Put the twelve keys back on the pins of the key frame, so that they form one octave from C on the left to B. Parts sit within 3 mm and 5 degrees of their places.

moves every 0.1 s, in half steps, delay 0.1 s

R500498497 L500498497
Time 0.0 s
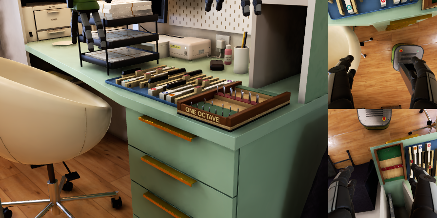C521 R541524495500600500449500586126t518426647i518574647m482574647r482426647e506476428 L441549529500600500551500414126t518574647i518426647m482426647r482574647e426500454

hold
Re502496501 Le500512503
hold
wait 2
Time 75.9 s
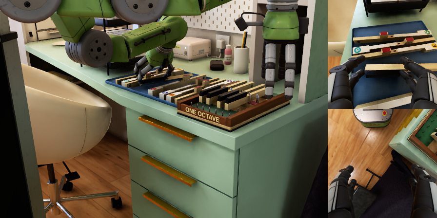C521 R557558443500600500519500598126t518426647i518574647m482574647r482426647e486509416 L485590582470579553586499551078t518547647i518453647m482450647r482550647e448546493

L499492502449490461500m500509500
L499496502449490461500r500491500
L499498502449490461500m500510500r500490500
L498502499450490459500m500511499
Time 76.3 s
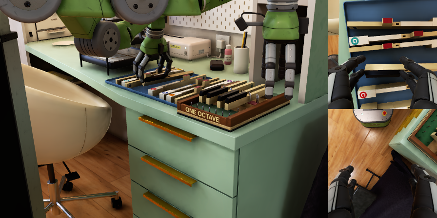C521 R557558443500600500519500598126t518426647i518574647m482574647r482426647e486509416 L486589582492598519581496558078t518547647i518453647m482450647r482550646e453542502

L498504499455490460500r500489500
L498502499464492465500m500512499
L500500497472494472500r500488500
L501502496481496479500m500513500r500487500
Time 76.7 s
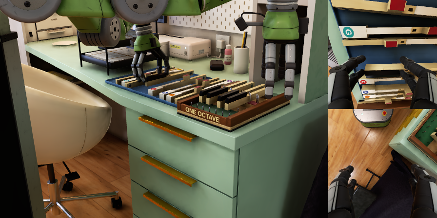C521 R557558443500600500519500598126t518426647i518574647m482574647r482426647e486509416 L486590581517598489576494565078t518547647i518453647m482450646r482550646e453537514

L500500497487498487500
L500500497494498492500m500514500r500486500
hold
Lr500485501
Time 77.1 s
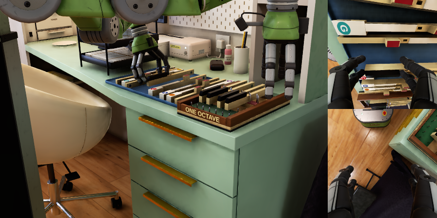C521 R557558443500600500519500598126t518426647i518574647m482574647r482426647e486509416 L487590581526595481574493567078t518547647i518453647m482450646r482550646e452536517

L497498497500500500500m500515501
Lm500516501r500484500
hold
Lm500517500r500484499
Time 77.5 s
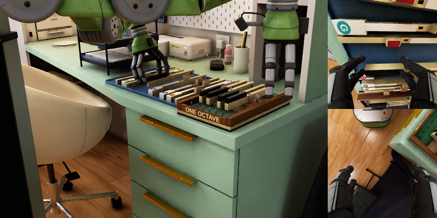C521 R557558443500600500519500598126t518426647i518574647m482574647r482426647e486509416 L487591580526595481574493567078t518547647i518453647m482450647r482549647e452536517

L500502500r500483499
L500506500m500518499
L498510499r500482499
L498512499m500519499
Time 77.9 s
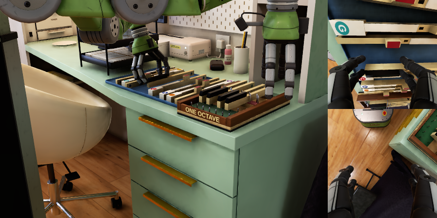C521 R557558443500600500519500598126t518426647i518574647m482574647r482426647e486509416 L487592581526595481574493567078t518547647i518453647m482450647r482549647e452536518

L498510499
L498506499m500520499r500481499
Lr500481498
L498500499m500521498r500480498
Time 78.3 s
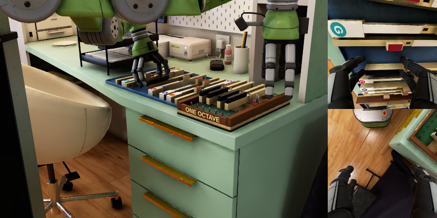C521 R557558443500600500519500598126t518426647i518574647m482574647r482426647e486509416 L487594580526595481574493567078t518547647i518453647m482450647r482549647e452537517

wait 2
Lm500522498r500479498
hold
Lt500505500i500494500m500517499r500483499
Lt500511500i500489500m500510501r500490501
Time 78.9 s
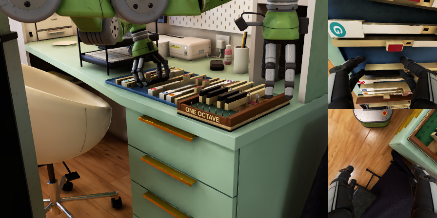C521 R557558443500600500519500598126t518426647i518574647m482574647r482426647e486509416 L487594581526595481574493567078t518547647i518453647m482451647r482550646e452537517

Lt500511500i500489500m500507502r500493502
Lm500506502r500494502
Lm500504501r500496501
Lm500503501r500497501
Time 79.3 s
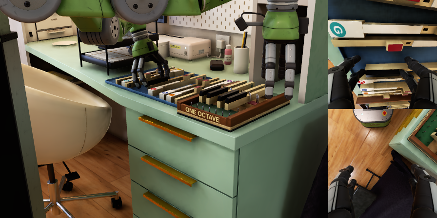C521 R557558443500600500519500598126t518426647i518574647m482574647r482426647e486509416 L487594581526595481574493567101t518559647i518442647m482450648r482551648e452537517

Lm500501500r500499500
Lm500499500r500500499
Lm500498500r500501500
Lm500497500r500503500
Lm500495500r500504500
Lm500494499r500506499
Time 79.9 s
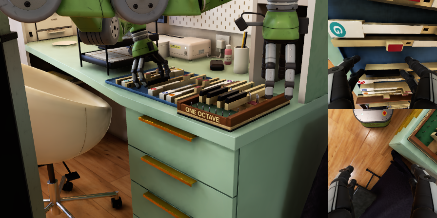C521 R557558443500600500519500598126t518426647i518574647m482574647r482426647e486509416 L487594581526595481574493567101t518559647i518442647m482448648r482553648e452537517

hold
Lm500497499
L498496499
L498490499
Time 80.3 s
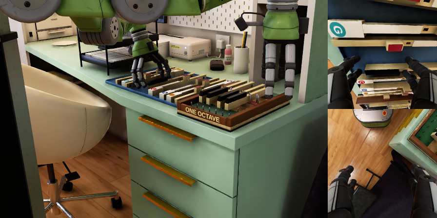C521 R557558443500600500519500598126t518426647i518574647m482574647r482426647e486509416 L487594580526595481574493567101t518559647i518442647m482442647r482558647e452537517

L498482499r500501500
L498470499
L496460499
L497456497
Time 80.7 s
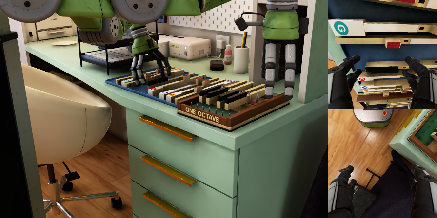C521 R557558443500600500519500598126t518426647i518574647m482574647r482426647e486509416 L487591581526595481574493567101t518559647i518442647m482441647r482559647e452536517

L498458499
L498468499
L498480499
L498490499
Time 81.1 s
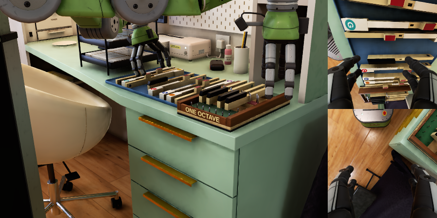C521 R557558443500600500519500598126t518426647i518574647m482574647r482426647e486509416 L487583581526595481574493567101t518559647i518442647m482441647r482559647e452533518

hold
hold
L498492499t500499500
L498484499t500495501i500506501m500506501r500494501
